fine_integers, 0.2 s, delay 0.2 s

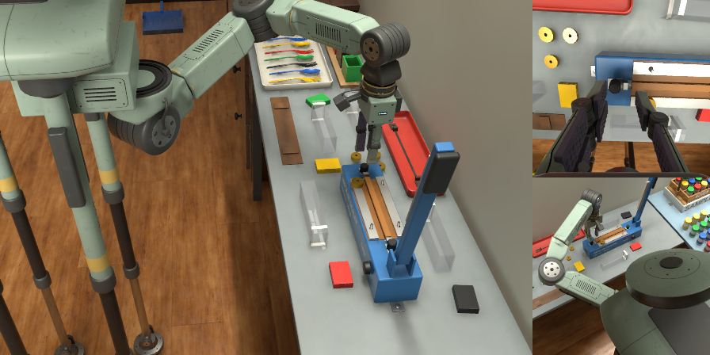R 686 -60 140, 0 0 -100, 3 -100 0, 33. Base. Camera 354 -1019 921, 9 75 -66, 99 -11 1
68616,-6018,14026,31384,502,30,3306,0,0,0

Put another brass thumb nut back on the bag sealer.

72434,-552,14015,28072,14086,-17,3307,2,10,1
